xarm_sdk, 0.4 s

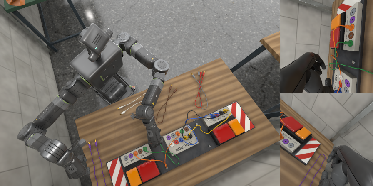R 422 -469 1042, 0 0 -100, 92 -38 0, 15, tips 17 26 107, 17 68 108, 6 43 74, -10 40 66, -22 39 59. L 637 -119 983, 54 29 -79, -50 86 -3, 15, tips 17 -25 107, 18 -68 108, 7 -44 74, -10 -41 66, -21 -39 59. Base. Camera 557 -159 1781, -23 21 -95, 76 65 -4
right.set_servo_cartesian([422.2, -469.3, 1041.8, -179.8, 0.1, 67.4])
right.set_gripper_position(130)
right.move_thumb(17.2, 25.9, 106.5)
right.move_index(17.1, 68.0, 107.8)
right.move_middle(6.3, 43.1, 74.3)
right.move_ring(-9.8, 40.1, 66.0)
right.move_little(-21.6, 38.9, 59.4)
left.set_servo_cartesian([636.8, -118.5, 983.0, -177.7, 37.8, -148.5])
left.set_gripper_position(137)
left.move_thumb(17.4, -25.5, 106.5)
left.move_index(17.5, -67.8, 107.6)
left.move_middle(6.6, -44.0, 74.4)
left.move_ring(-9.7, -40.7, 65.9)
left.move_little(-21.1, -38.9, 59.2)
base.move(0.0, 0.0, 0.0)

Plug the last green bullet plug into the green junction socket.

right.set_servo_cartesian([422.1, -469.5, 1041.7, -179.9, 0.1, 67.4])
right.set_gripper_position(131)
right.move_thumb(17.3, 25.3, 106.7)
right.move_index(17.0, 68.0, 107.8)
right.move_middle(6.3, 43.1, 74.2)
right.move_ring(-9.9, 40.1, 65.7)
right.move_little(-21.2, 38.8, 58.5)
left.set_servo_cartesian([656.1, -86.0, 983.3, -178.4, 28.0, -134.3])
left.move_thumb(17.3, -25.2, 106.3)
left.move_index(17.3, -68.3, 107.7)
left.move_middle(6.6, -44.0, 74.5)
left.move_ring(-9.7, -40.7, 65.6)
left.move_little(-21.5, -39.7, 58.6)
